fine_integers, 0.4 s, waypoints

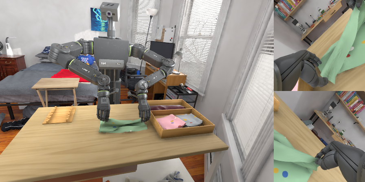R 596 -67 80, 7 -5 -100, 100 4 6, 0, tips 12 38 103, 19 46 107, 2 42 104, -11 39 102, -23 40 92. L 544 150 35, 5 1 -100, -100 0 -5, 43, tips 12 -12 104, 18 -67 106, 3 -67 105, -10 -67 102, -23 -68 92. Base. Camera 1226 -97 499, -89 26 -37, 25 96 8
59586,-6731,8018,21245,21984,102,0,1245,3834,10267,1863,4597,10655,151,4173,10387,-1082,3854,10203,-2262,4019,9163,54448,14956,3478,-21879,21944,-516,4253,1244,-1160,10434,1779,-6655,10568,338,-6690,10533,-1028,-6676,10225,-2309,-6841,9220,0,0,0

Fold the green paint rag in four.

59590,-6731,8018,21245,21981,105,0,1840,7196,7905,1504,1900,9220,413,3321,9917,-1081,3892,10203,-2270,4056,9162,54401,14922,4772,-21955,22025,-341,4245,1230,-1089,10413,1776,-6644,10570,342,-6681,10537,-1070,-6660,10256,-2370,-6755,9185,3,-17,-1
